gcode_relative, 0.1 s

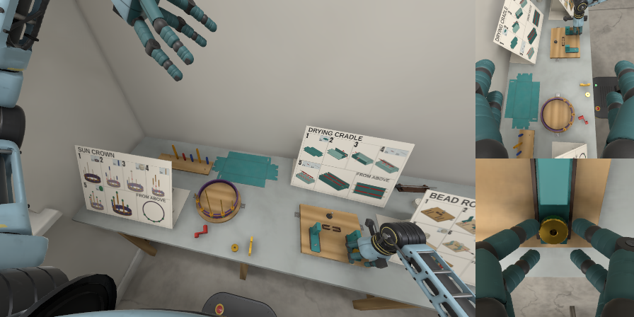R 374 -374 42, 0 0 -100, 1 -100 0, 30, tips 19 -22 130, 19 25 131, -19 25 131, -19 -24 131. L 453 163 645, 9 -73 -68, -99 -2 -11, 112, tips 19 66 131, 19 -66 131, -19 -66 131, -19 66 131. Base. Camera 130 16 732, 66 14 -74, 21 -98 0

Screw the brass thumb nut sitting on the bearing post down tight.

T1 G91 G1 X0.7 Y-2.6 Z-0.1 A-0.2 B-0.1 C8.3 S33.0
T2 G91 G1 X0.3 Y0.1 Z-0.1
